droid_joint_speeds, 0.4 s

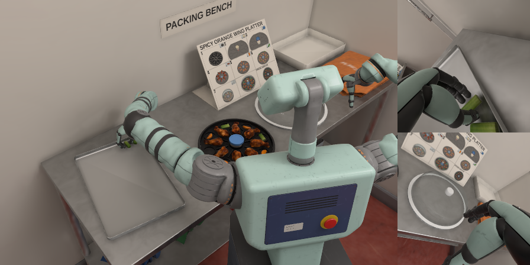R joints 32 127 -11 129 -96 59 -150, 424 -331 241, 0 0 -100, 100 0 0, 81, tips 13 -10 103, 18 89 104, 3 90 105. L joints 90 59 -102 57 119 -113 171, 567 476 17, -2 4 -100, 44 -90 -4, 22, tips 13 -22 105, 18 -56 106, 3 -57 105. Torso joints 206. Base. Camera -550 359 1024, 74 -12 -66, -17 -99 -1

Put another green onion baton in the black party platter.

[-0.01, 0.00, 0.01, 0.00, 0.00, 0.00, 0.00, 0.00, 0.000, 0.000, 0.000, 0.000, 0.000, 0.000, 0.000, 0.000, 0.000, 0.00, -0.01, 0.00, 0.00, 0.00, 0.00, 0.00, 0.91, 0.000, -0.008, 0.000, 0.000, 0.011, 0.000, 0.000, 0.010, 0.000, 0.000, 0.000, 0.000, 0.000]
